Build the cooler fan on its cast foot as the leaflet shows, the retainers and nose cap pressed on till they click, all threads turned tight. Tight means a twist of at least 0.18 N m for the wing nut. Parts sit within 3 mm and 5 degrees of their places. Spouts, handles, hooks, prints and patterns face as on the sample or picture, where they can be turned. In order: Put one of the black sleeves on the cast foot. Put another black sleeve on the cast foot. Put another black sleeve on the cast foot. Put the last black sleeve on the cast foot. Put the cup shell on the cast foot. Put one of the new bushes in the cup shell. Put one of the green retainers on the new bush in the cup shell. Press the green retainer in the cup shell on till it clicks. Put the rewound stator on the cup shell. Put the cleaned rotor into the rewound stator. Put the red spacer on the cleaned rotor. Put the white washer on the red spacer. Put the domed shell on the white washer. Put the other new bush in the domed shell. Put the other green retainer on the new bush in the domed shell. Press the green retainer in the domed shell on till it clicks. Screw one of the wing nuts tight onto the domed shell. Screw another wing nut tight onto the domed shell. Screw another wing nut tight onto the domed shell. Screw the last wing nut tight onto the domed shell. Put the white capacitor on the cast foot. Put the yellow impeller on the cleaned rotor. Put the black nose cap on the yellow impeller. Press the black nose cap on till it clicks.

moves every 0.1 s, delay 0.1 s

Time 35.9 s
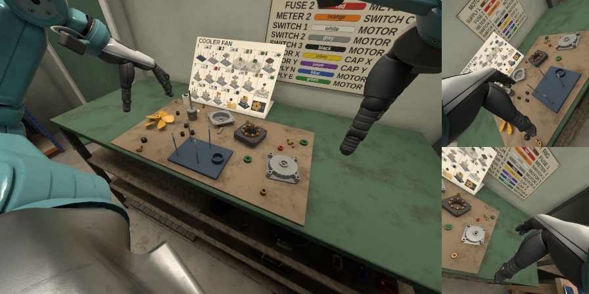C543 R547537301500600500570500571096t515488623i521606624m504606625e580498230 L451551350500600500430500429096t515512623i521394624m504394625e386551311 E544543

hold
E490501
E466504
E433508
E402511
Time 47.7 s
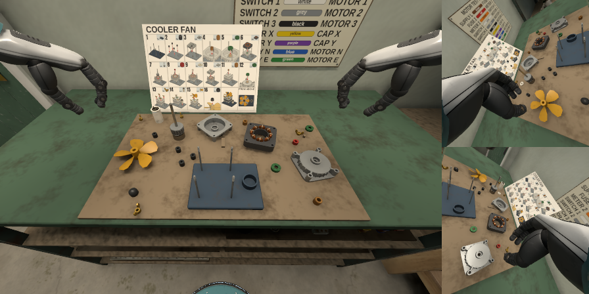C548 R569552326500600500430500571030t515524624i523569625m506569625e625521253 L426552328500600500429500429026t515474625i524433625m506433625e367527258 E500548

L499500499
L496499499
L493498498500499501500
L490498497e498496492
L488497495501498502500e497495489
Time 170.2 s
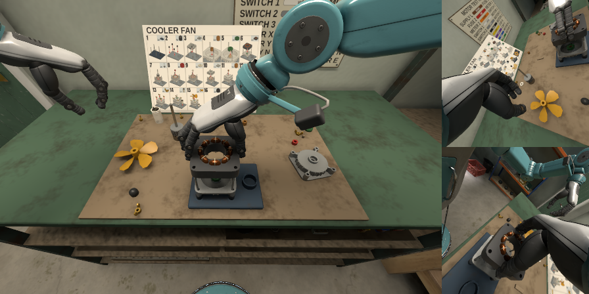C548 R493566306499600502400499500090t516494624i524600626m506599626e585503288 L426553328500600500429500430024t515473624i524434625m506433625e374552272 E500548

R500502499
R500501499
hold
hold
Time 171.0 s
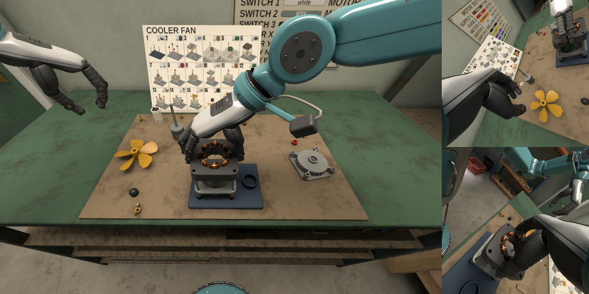C548 R493570306500600503400500500090t516494624i524600626m506599625e584504289 L426553328500600500429500430024t515473624i524434625m506433625e374552272 E500548

R500519500e496504504
R500516499e495502503
R500511499e496501502
R500507499
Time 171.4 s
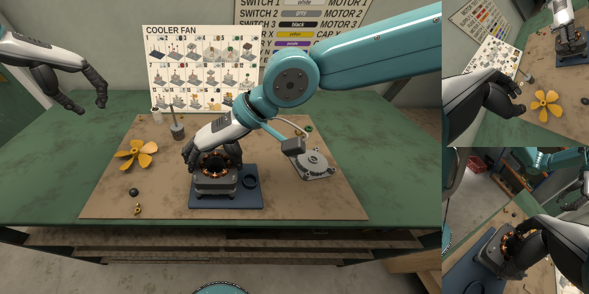C548 R493579306500600503400500500090t516494624i524600626m506599625e583506291 L426553328500600500429500430024t515473624i524434625m506433625e374552271 E500548

R500505499
R500501499
hold
hold
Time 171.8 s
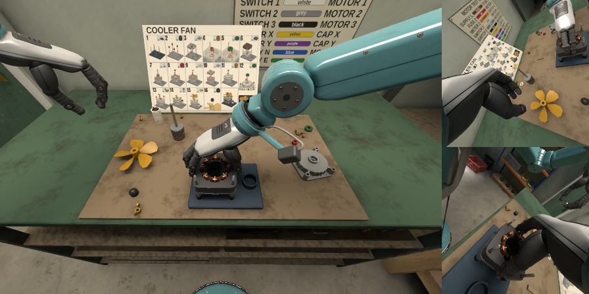C548 R493581306500600503400500500090t516494624i524600626m506599625e582506291 L426553328500600500429500430024t515473624i524434625m506433625e374552272 E500548

R500497500t501550496i499472501m500473497
R500500500t500539500i499479502m500479499
Rt500513502i500493502m500493501
Rt500499500i500501500m499501500
Ri500501500m500501500
Rt500499500i499501500m500502500
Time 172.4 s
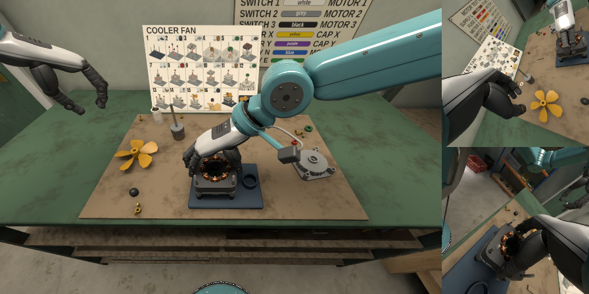C548 R493581306499600503400499500096t516491624i524602625m506601625e582507292 L426553328500600500429500430024t515473624i524434625m506433625e374552272 E500548

Rt500499500i500502500m500502500
Rt500497499i500503499m500505500
Rt500497499i500503499
hold
hold
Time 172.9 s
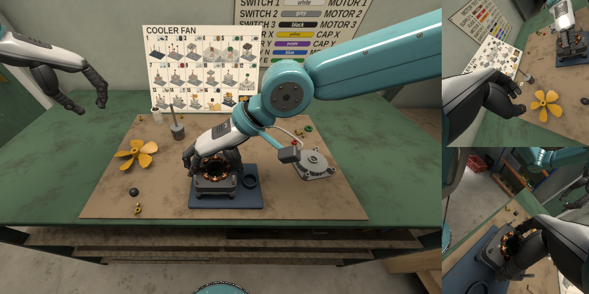C548 R493581306499600503400499500096t516488623i524604625m507606626e582507292 L426553328500600500429500430024t515473624i524434625m506433625e374552272 E500548

Ri500503499
hold
Ri500502499
R500499500i499500500
Ri500499500
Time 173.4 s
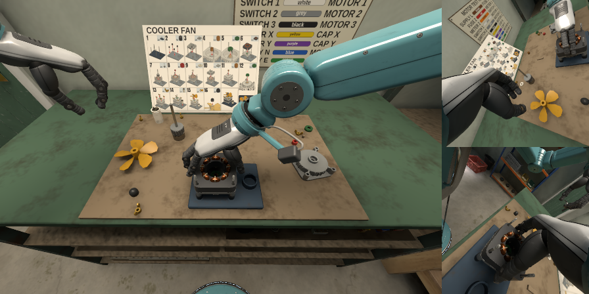C548 R493581306500600503400500500096t516487623i524606624m507606626e582506292 L426552328500600500429500430024t515473624i524434625m506433625e374552272 E500548

hold
hold
hold
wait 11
R500492500 L502501503498500498500
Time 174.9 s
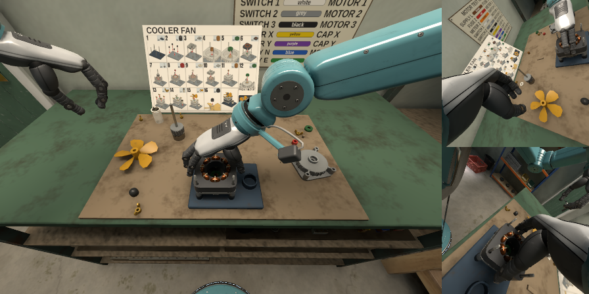C548 R493581306500600503400500500096t516487623i524605624m507606626e582506292 L426552328500600500429500430024t515473624i524434625m506433625e374552272 E500548

R501483500 L505503507496499495500
R504471501500501500500 L509506512494498492500
R509465502500503500500t499508502i500493502m500497500e512487486 L512508516492498489500
R523467507500508500500t499514502i500487502m500492500 L514509519490498486500
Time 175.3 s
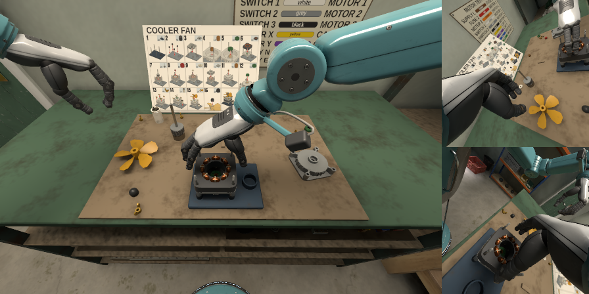C548 R495570306499600503400499502096t516489623i524604624m507606626e586503288 L429555332511599492430502428024t515473624i524434625m506433625e377554275 E500548

R538475511500512500500t500516501i500485501m500489500 L516510521490498485500
R547484514499514500500t500512500i500489500m500489500 L517510521490498485500
R550489515499514500500t500510500i500491500m500488500e537503472 L517510521489497486500
R550491514499515500500t500512500i500490500m500488500e534506472 L515511521489497486500
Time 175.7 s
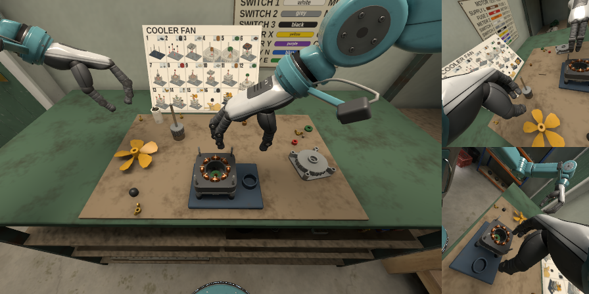C548 R513562312499600502402499520069t515506624i524588626m506592626e601503277 L437558340532592477433505426024t515473624i524434625m506433625e383558281 E500548

R549491514499515500500t500514500i500490500m500488500e535514474 L515511521489497485500
R550491515499515500500t500511500i500490500m500488500e532519476 L516511521490498485500
R550491515499515499500t500510500i500489500m500488500e529522478 L516512521490498485500
R550490515500515499500t500502500i500494500m500489500 L516512520489497485500
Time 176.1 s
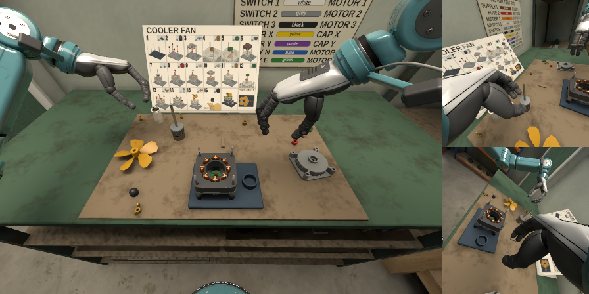C548 R533559317499600501409499541040t515520625i524574626m506576626e614510267 L444562349551579465437507423024t515473624i524434625m506433625e391562287 E500548

R550490515500516499500t500503500i500495500m500494500 L516511519489497486500
R550491515499516500500t500502499i500496499m500498499e518518480 L515511519490498487500
R549491514499515500500t501515497i499491498m500494498e515518483 L513509517492498488500
R546492513499513499500t500501500i500499500m500499500e512513484 L510507513494498491500
